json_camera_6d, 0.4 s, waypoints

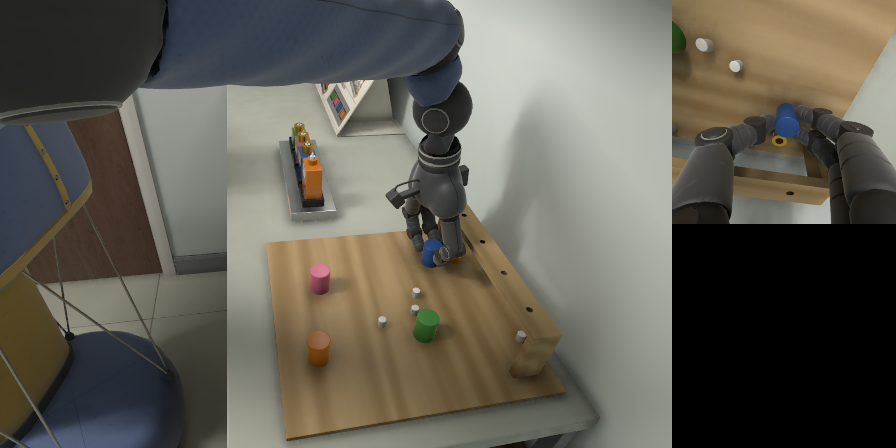R 169 41 747, 11 74 66, -35 -60 72, 21, tips 0 -21 176, 15 23 178, -15 22 178. Base. Camera 531, 5 -78 -62
{"arm": {"position": [0.169, 0.041, 0.747], "rotation": [-0.931, 0.311, -0.192, -0.348, -0.598, 0.722], "gripper": 0.021, "thumb": [0.000, -0.021, 0.176], "index": [0.015, 0.023, 0.178], "middle": [-0.015, 0.022, 0.178]}, "base": [0.000, 0.000, 0.000]}

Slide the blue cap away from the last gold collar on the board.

{"arm": {"position": [0.155, 0.027, 0.760], "rotation": [-0.931, 0.311, -0.192, -0.348, -0.598, 0.722], "gripper": 0.006, "thumb": [0.000, -0.007, 0.170], "index": [0.015, 0.011, 0.174], "middle": [-0.015, 0.010, 0.174]}, "base": [0.000, 0.000, 0.000]}
